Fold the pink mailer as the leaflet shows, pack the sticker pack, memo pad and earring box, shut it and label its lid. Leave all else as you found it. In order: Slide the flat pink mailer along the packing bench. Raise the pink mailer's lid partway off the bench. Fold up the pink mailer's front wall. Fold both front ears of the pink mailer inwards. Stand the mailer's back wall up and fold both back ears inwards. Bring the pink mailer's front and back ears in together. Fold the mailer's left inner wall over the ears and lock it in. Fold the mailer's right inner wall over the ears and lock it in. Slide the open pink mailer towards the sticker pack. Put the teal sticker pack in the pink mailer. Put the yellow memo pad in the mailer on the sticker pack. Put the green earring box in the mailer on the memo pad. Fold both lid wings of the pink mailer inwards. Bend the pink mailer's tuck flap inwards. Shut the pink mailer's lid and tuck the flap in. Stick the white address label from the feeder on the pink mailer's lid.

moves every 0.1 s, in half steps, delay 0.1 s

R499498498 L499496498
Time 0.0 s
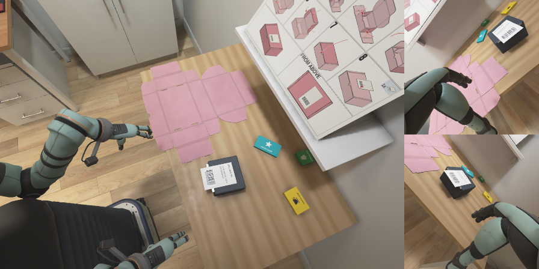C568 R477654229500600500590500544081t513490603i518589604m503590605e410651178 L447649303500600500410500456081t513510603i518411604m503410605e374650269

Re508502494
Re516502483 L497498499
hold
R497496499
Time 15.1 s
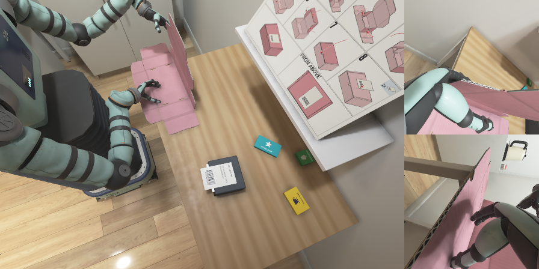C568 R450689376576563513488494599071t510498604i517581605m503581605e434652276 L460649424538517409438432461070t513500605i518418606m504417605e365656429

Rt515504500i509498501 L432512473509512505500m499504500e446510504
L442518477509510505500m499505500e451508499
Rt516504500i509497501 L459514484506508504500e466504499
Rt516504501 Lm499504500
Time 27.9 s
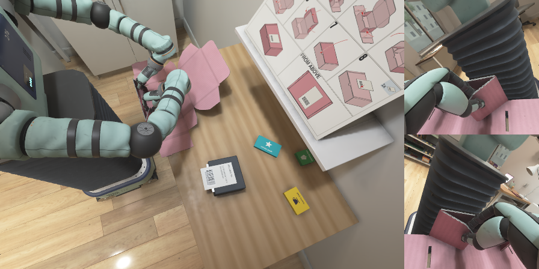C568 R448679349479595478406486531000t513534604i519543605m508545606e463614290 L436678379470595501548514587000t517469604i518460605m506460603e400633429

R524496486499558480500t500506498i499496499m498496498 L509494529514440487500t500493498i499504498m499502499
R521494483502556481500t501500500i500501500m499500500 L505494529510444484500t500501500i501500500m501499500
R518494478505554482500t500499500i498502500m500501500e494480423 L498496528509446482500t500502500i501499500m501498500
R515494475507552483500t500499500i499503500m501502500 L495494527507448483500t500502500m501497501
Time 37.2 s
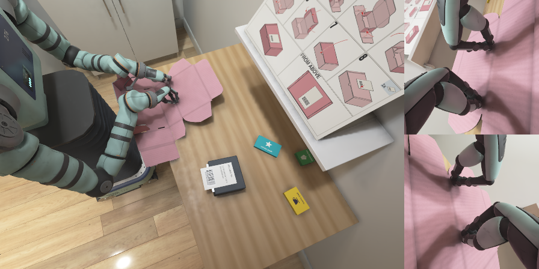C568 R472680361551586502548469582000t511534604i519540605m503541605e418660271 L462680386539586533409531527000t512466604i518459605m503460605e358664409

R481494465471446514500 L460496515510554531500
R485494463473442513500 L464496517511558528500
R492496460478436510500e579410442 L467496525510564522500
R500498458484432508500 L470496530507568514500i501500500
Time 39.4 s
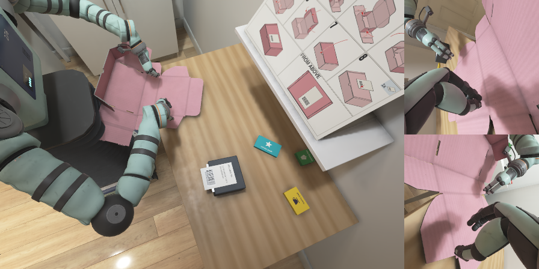C568 R468675345536592514463500593041t513513604i518566605m503566605e449622247 L448680396534593514463500593000t512466604i518459605m503460605e365638451

R473506486519500456500
R475514485519500456500 Lt501497499
R481512489514500464500
R488506494508500479500 L498498501
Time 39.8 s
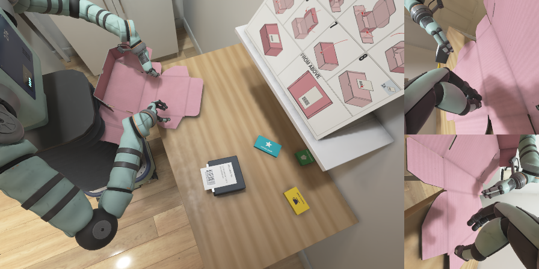C568 R464675342562574525463500593041t513513604i518566605m503566605e435632239 L448680396534593514463500593000t512466604i518458605m503460605e365638451

R495502498502500490500
hold
hold
hold
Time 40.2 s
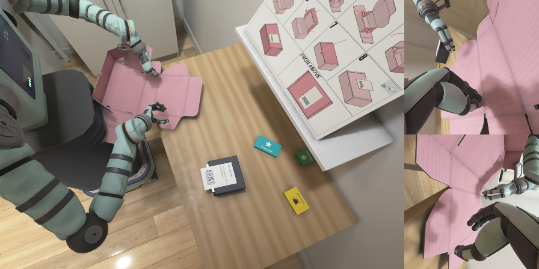C568 R463676342569567527463500593041t513513604i518566605m503566605e430636238 L448680396534593514463500593000t512465604i518458605m503460605e365638451

hold
hold
L497496499
hold
hold
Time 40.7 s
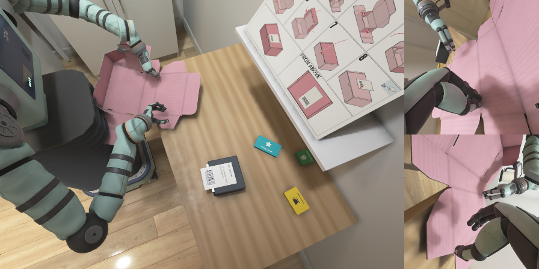C568 R463676342569567527463500593041t513513604i518566605m503566605e430636238 L448680396534593514463500593000t512465604i518458605m503460605e365638451

R496500520502510508500
R497506539502518517500
R496506546501520520500 L497498499
R495506545500518518500 L501498497
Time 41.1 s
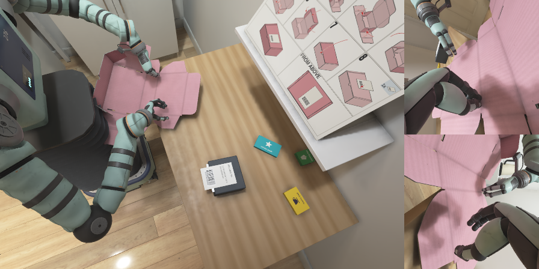C568 R463677347565573522471497596041t513513604i518566605m503566605e429641243 L448680396534593514463500593000t512465604i518458605m503460605e365638451

R495506545500518518500 L515498490
R496508542500518518500 L532498483
R498510532501516515500 L538498482
R499512521501512511500 L538500482
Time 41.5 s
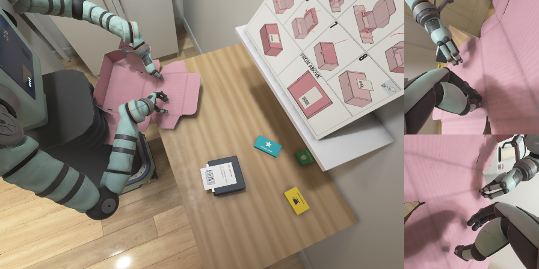C568 R462680356557581513485494599041t513513604i518566605m503566605e429650255 L453680393534593514463500593000t512465604i518458605m503460605e369639449

R498516510501508506500 L526504485
R496518502500504504500 L515510490
R497518499500504504500 L506514495
R497520499 L499516498
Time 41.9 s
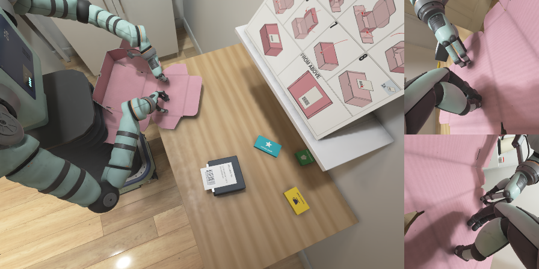C568 R462684358553584510491493599041t513513604i518566605m503566605e427653260 L458682391534593514463500593000t512465604i518458605m503460605e375640445

R497520499499502503500 L498516501
R500516500499502503500 L498516501
R500510500501502502500 L497518499
L499518498
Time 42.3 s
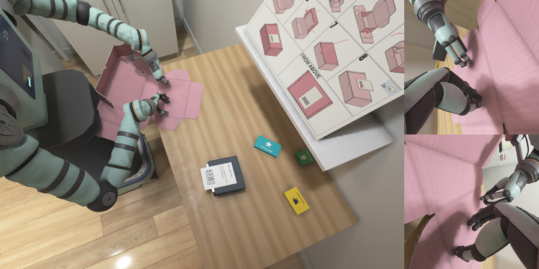C568 R461688358552585509493494600041t511512604i517566605m503566605e425654261 L458686391534593514463500593000t512465604i518458605m503460605e374641444

Ri501500500 L500510500
Rt503501501
Rt504501501 L501506502
hold
R504506500t505501501
R515506504i502500500 L510506506
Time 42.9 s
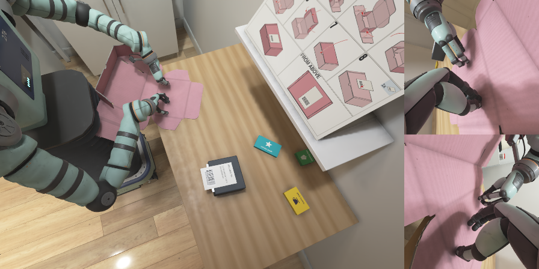C568 R461688358552585509494493600041t510513604i517566605m503566605e425654261 L458688391535593513463500593000t512466604i518460605m503460605e374642443

R528506509500496500500t505501501 L520506510t500497499
R536508510t505501500i501500500 L526506512
R536508510t505501500 L528504511t500498499
R536508510503496501500 L528504511i501499500
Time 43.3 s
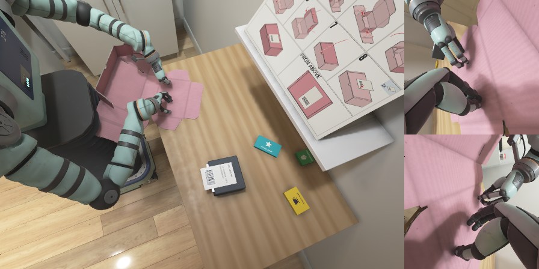C568 R465688360552585509493494600041t512512605i519565605m503566605e429652263 L461688392534593513463500593000t511466604i518460605m503460605e377641443

R536508510t505502500 L525504510
R532508507502496499500i499500501 L523504511
R532508507i499500500 L520504510
R532508507500496500500 L520504508
